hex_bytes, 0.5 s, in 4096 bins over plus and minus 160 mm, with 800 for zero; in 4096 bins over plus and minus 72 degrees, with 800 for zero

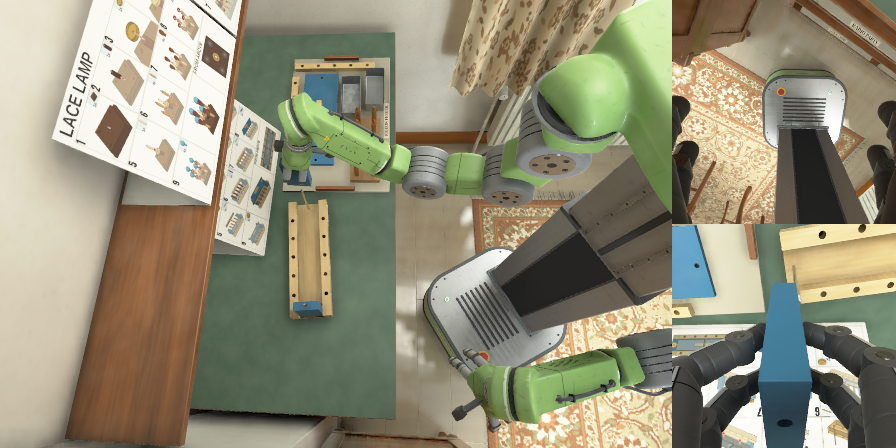R -182 975 494, -20 98 2, -7 1 -100, 15, tips 19 -15 146, 18 16 146, -18 16 146, -18 -16 146. L 223 991 -25, 0 100 0, -46 0 89, 126, tips 18 74 147, 18 -74 147, -18 -74 147, -18 74 147. Base. Camera 1213, -8 94 33, 100 8 0

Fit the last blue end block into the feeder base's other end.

81C8948167D87EE776FE9800800800800800800800800800800800800800800800800800800000800800800800800800800800800800800800800800800
